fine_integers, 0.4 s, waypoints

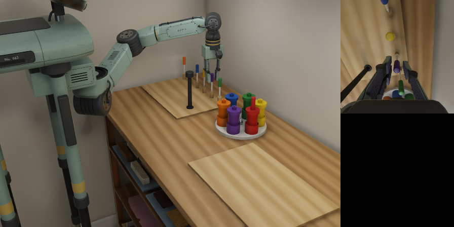R 789 94 112, 0 0 -100, 98 -17 0, 28. Base. Camera -53 -1269 747, 37 81 -45, 90 -43 -3
78886,9401,11203,24068,20190,37,2777,0,0,0

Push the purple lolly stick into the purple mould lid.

78899,9391,11200,24092,20181,34,998,0,-6,0
